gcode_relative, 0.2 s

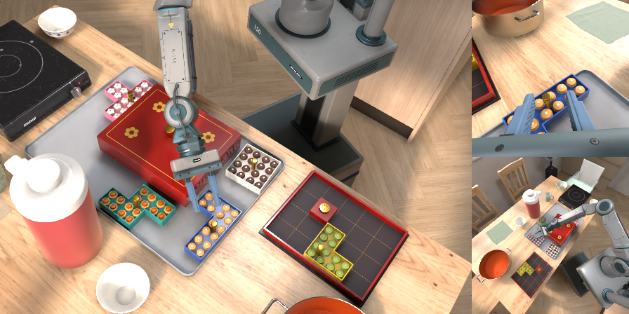R 598 370 99, 15 81 -56, 98 -19 -1, 40. Camera 917 879 1153, -35 -46 -82, -85 53 7

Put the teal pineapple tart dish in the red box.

G91 G1 X32.0 Y-37.0 Z-3.4 A0.1 B0.0 C1.2 S39.9
